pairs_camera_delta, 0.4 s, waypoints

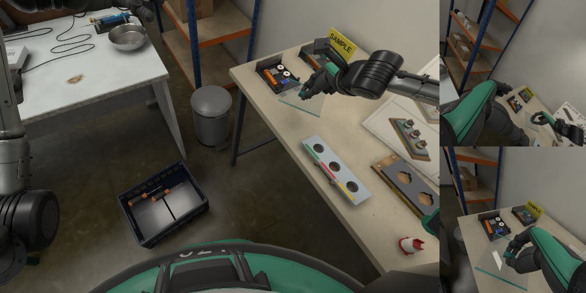R 237 -146 583, -33 33 89, 45 -77 45, 7, tips 14 36 125, 24 58 126, 6 59 125, -10 43 56, -22 42 51. L -110 -251 362, 92 25 28, -5 82 -56, 96, tips 15 12 123, 21 -106 124, 4 -106 125, -13 -107 122, -28 -104 102. Base. Camera 523, 1 -51 -86

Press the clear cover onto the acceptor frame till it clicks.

R: position x=-17 y=-87 z=+53 rotation rx=-0.1 ry=+14.2 rz=+22.0 grip=-7 thumb thumb_x=+3 thumb_y=+14 thumb_z=-4 index index_x=-1 index_y=-7 index_z=-2 middle middle_x=+0 middle_y=-6 middle_z=-3 ring ring_x=+0 ring_y=+0 ring_z=+1 little little_x=+0 little_y=+0 little_z=+0 | L: position x=+0 y=+0 z=+0 | base forward=+0 left=+0 turn_left=+0.0
